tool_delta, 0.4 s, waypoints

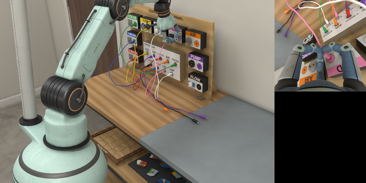R 129 543 1563, 19 97 14, 47 -22 85, 0, tips 0 -1 131, 9 9 132, -8 5 131. Base. Camera 828, -3 45 89, 100 7 0

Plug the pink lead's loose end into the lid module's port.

R495506505500500500501t500512490i483487485m514491487
